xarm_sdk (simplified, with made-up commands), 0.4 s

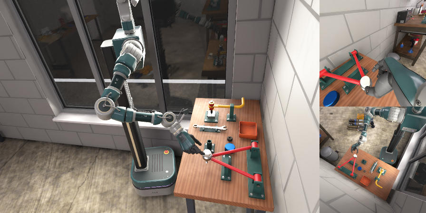R 376 -537 147, 65 7 -76, 11 -99 0, 32, tips 15 14 125, 15 79 125, 6 43 72, -9 40 64, -22 40 57. Base. Camera 287 -1335 1010, -8 81 -58, 99 0 -14
arm.set_servo_cartesian([375.7, -536.7, 146.6, 179.8, -40.9, 6.5])
arm.set_gripper_position(284)
arm.move_thumb(15.1, 14.1, 124.5)
arm.move_index(14.5, 79.1, 125.4)
arm.move_middle(6.1, 43.4, 72.4)
arm.move_ring(-9.5, 39.8, 63.5)
arm.move_little(-21.8, 39.9, 56.8)
base.move(0.0, 0.0, 0.0)

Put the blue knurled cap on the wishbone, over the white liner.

arm.set_servo_cartesian([369.5, -537.4, 150.2, 179.8, -40.9, 6.4])
arm.set_gripper_position(286)
arm.move_thumb(15.1, 14.3, 124.5)
arm.move_index(14.5, 79.2, 125.4)
arm.move_middle(6.6, 43.2, 74.0)
arm.move_ring(-9.5, 39.8, 65.5)
arm.move_little(-20.7, 38.7, 59.5)
base.move(-0.1, 0.0, 0.0)
